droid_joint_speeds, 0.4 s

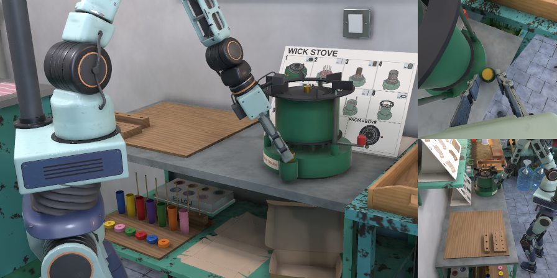R joints -30 29 -29 135 154 9 -134, 496 -6 947, 47 -10 -88, -21 -98 0, 43. Torso joints 427. Base. Camera -43 -1182 1408, 27 91 -31, 95 -30 -5

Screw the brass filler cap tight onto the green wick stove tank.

[0.81, -0.09, 0.49, -0.01, -1.22, 0.26, 0.01, 0.69, 0.000, 0.000, 0.000, 0.000]
